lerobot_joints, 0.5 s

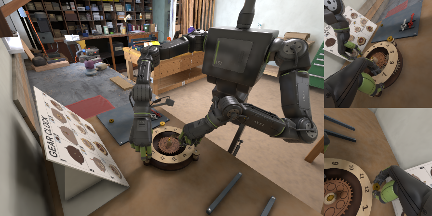R joints 80 19 -94 62 86 -42 0, 632 -41 912, 0 0 -100, 73 69 0, 18, tips 13 30 124, 24 61 125, 6 63 125, -10 43 56, -22 41 51. L joints 36 27 -45 107 46 -73 0, 466 47 895, 2 -1 -100, -63 78 -2, 26, tips 15 -27 125, 24 -67 125, 6 -68 125, -10 -43 56, -22 -42 51. Torso joints 461. Base. Camera 886 252 1362, -63 -55 -54, -67 75 2
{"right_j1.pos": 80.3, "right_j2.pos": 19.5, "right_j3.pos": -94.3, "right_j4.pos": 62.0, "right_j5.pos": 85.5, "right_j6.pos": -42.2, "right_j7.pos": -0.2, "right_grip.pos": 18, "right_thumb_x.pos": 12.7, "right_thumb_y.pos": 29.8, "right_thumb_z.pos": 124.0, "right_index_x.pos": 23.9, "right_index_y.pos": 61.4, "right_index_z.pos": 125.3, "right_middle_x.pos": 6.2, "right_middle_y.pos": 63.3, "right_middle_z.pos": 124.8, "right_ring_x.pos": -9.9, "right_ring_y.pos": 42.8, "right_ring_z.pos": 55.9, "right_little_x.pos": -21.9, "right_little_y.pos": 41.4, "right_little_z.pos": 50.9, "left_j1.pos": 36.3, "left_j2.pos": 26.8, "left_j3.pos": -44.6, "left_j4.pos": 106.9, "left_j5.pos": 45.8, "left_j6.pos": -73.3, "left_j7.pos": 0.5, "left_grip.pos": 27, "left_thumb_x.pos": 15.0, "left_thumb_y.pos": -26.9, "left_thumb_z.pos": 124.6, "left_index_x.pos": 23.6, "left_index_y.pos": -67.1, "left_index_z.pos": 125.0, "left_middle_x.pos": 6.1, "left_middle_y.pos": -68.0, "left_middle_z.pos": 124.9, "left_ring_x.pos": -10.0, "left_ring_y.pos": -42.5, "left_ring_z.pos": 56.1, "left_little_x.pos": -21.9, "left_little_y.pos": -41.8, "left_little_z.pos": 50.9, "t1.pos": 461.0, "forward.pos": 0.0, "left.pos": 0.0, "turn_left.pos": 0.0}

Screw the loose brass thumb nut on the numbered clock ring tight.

{"right_j1.pos": 76.6, "right_j2.pos": 14.4, "right_j3.pos": -89.1, "right_j4.pos": 69.1, "right_j5.pos": 44.9, "right_j6.pos": -65.9, "right_j7.pos": 67.6, "right_grip.pos": 2, "right_thumb_x.pos": 16.8, "right_thumb_y.pos": 44.0, "right_thumb_z.pos": 120.0, "right_index_x.pos": 22.9, "right_index_y.pos": 54.4, "right_index_z.pos": 123.3, "right_middle_x.pos": 6.2, "right_middle_y.pos": 55.9, "right_middle_z.pos": 122.3, "right_ring_x.pos": -10.1, "right_ring_y.pos": 43.1, "right_ring_z.pos": 55.8, "right_little_x.pos": -21.5, "right_little_y.pos": 41.4, "right_little_z.pos": 50.8, "left_j1.pos": 36.2, "left_j2.pos": 26.8, "left_j3.pos": -44.6, "left_j4.pos": 106.8, "left_j5.pos": 45.8, "left_j6.pos": -73.1, "left_j7.pos": 0.3, "left_grip.pos": 11, "left_thumb_x.pos": 16.5, "left_thumb_y.pos": -43.3, "left_thumb_z.pos": 120.4, "left_index_x.pos": 22.5, "left_index_y.pos": -57.8, "left_index_z.pos": 122.4, "left_middle_x.pos": 5.8, "left_middle_y.pos": -60.9, "left_middle_z.pos": 122.4, "left_ring_x.pos": -10.1, "left_ring_y.pos": -42.8, "left_ring_z.pos": 56.1, "left_little_x.pos": -21.5, "left_little_y.pos": -41.8, "left_little_z.pos": 50.8, "t1.pos": 461.8, "forward.pos": 0.0, "left.pos": 0.0, "turn_left.pos": 0.0}
